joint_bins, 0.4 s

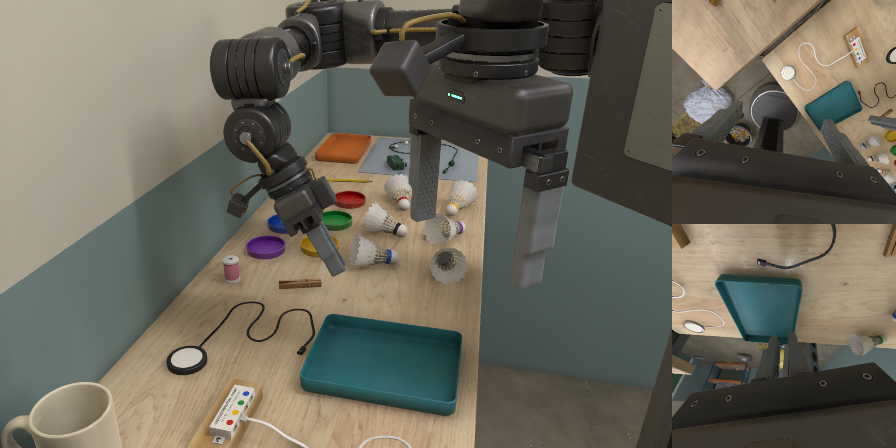R joints 84 55 -89 105 -84 26 -13, 409 -309 126, -35 36 -86, -46 -87 -18, 13. L joints 145 -6 -132 104 -31 43 -159, 457 12 324, 0 0 -100, 0 -100 0, 110. Torso joints 735. Camera 723 314 519, -41 -81 -43, -89 45 0

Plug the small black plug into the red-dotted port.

164 73 44 92 148 135 49 31 128 128 128 128 128 128 128 255 128
